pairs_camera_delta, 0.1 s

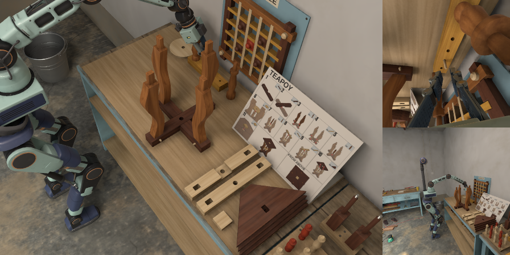R 77 -289 1596, 46 67 58, 38 -74 55, 22. Base. Camera 1247, 1 -59 -81

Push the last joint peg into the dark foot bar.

position x=+2 y=+4 z=+3 rotation rx=-0.9 ry=+0.3 rz=-0.8 | base forward=+0 left=+0 turn_left=+0.0
